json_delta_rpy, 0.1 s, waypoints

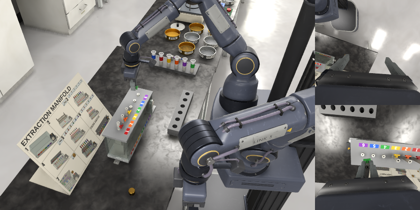R 512 -166 230, 0 0 -100, 8 100 0, 12. L 281 449 432, 0 0 -100, 0 100 0, 110. Base. Camera 334 807 1115, 5 -70 -71, -100 -8 0

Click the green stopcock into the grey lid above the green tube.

{"right": {"position": {"x": 6.3, "y": 47.2, "z": -7.7}, "rotation": {"roll": 0.0, "pitch": -0.4, "yaw": -7.5}, "grip": 0.00}, "left": {"position": {"x": 0.0, "y": 0.6, "z": -0.4}}, "base": {"forward": 0.1, "left": 0.2, "turn_left": 0.0}}
